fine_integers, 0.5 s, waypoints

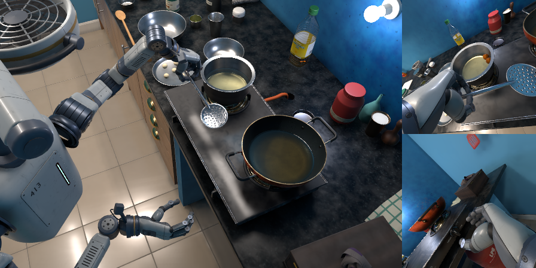R 383 150 76, 41 90 -15, 91 -41 -1, 45, tips 15 17 125, 21 77 125, 4 77 125, -13 77 121, -28 79 109. L 254 552 213, 8 -9 -99, -51 -86 4, 0, tips 17 -34 107, 19 -53 109, 6 -45 62, -10 -43 56, -22 -42 51. Camera 578 -249 1049, -20 57 -80, 94 35 1
38339,15020,7552,-16542,-10536,-14046,4543,1520,1663,12474,2095,7694,12512,376,7719,12521,-1298,7749,12145,-2751,7909,10931,25361,55161,21306,29580,-8121,1568,40,1688,-3388,10693,1899,-5329,10866,621,-4528,6234,-998,-4304,5585,-2186,-4167,5057

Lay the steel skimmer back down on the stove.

38326,15004,7547,-16514,-10537,-14060,4517,1531,1673,12476,2090,7674,12509,354,7783,12566,-1295,7769,12148,-2745,7929,10929,25977,52223,11128,29342,-9006,2470,0,1670,-4694,9970,2297,-3542,9373,620,-4453,6302,-1013,-4326,5578,-2110,-4090,5111
